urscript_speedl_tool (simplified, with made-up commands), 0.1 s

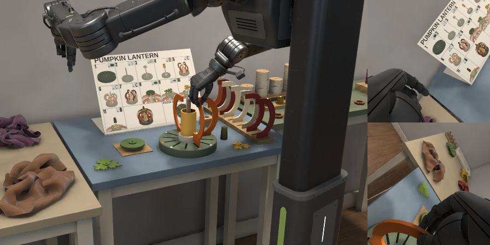R 57 483 1491, -12 96 27, -90 1 -43, 2, tips 13 32 105, 20 47 105, 6 46 106, -8 36 47, -18 35 43. L -345 361 1476, 0 100 0, 10 0 -100, 45, tips 13 0 104, 13 -79 105, 6 -37 62, -8 -34 55, -18 -32 50. Base. Camera 1472, 0 35 94, 100 -1 0

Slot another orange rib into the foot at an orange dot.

right: speedl(in_tool([0.012, 0.003, 0.010, 0.00, 0.00, 0.00]), a=5)
right: rq_move(255)
right: set_thumb([0.000, 0.000, 0.000])
right: set_index([0.000, 0.000, 0.000])
right: set_middle([0.000, 0.000, 0.000])
right: set_ring([0.000, 0.000, 0.000])
right: set_little([0.000, 0.000, 0.000])
left: speedl(in_tool([0.000, 0.000, 0.000, 0.00, 0.00, 0.00]), a=5)
left: rq_move(111)
left: set_thumb([0.000, 0.000, 0.000])
left: set_index([0.000, 0.000, 0.000])
left: set_middle([0.000, 0.000, 0.000])
left: set_ring([0.000, 0.000, 0.000])
left: set_little([0.000, 0.000, 0.000])
set_base([0.000, 0.000, 0.00])
